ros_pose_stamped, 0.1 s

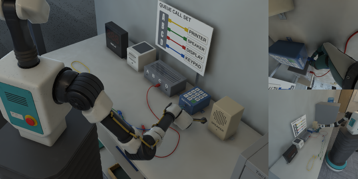R 544 -415 42, 95 31 -4, -4 1 -100, 1, tips 17 35 125, 16 58 125, 6 45 64, -11 43 57, -22 42 52. Base. Camera -563 -589 1119, 70 28 -65, 37 -93 0
pose: {position: {x: 0.5440, y: -0.4146, z: 0.0415}, orientation: {x: -0.578, y: 0.429, z: -0.400, w: 0.567}}
gripper: {position: 0.0011}
thumb: {thumb_x: 0.0167, thumb_y: 0.0352, thumb_z: 0.1248}
index: {index_x: 0.0158, index_y: 0.0578, index_z: 0.1253}
middle: {middle_x: 0.0061, middle_y: 0.0448, middle_z: 0.0639}
ring: {ring_x: -0.0105, ring_y: 0.0429, ring_z: 0.0568}
little: {little_x: -0.0222, little_y: 0.0418, little_z: 0.0518}
base: {forward: 0.0000, left: 0.0000, turn_left: 0.000}

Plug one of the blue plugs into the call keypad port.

pose: {position: {x: 0.5467, y: -0.4158, z: 0.0417}, orientation: {x: -0.578, y: 0.428, z: -0.400, w: 0.567}}
gripper: {position: 0.0000}
thumb: {thumb_x: 0.0166, thumb_y: 0.0432, thumb_z: 0.1227}
index: {index_x: 0.0169, index_y: 0.0496, index_z: 0.1231}
middle: {middle_x: 0.0060, middle_y: 0.0449, middle_z: 0.0640}
ring: {ring_x: -0.0107, ring_y: 0.0430, ring_z: 0.0568}
little: {little_x: -0.0218, little_y: 0.0418, little_z: 0.0519}
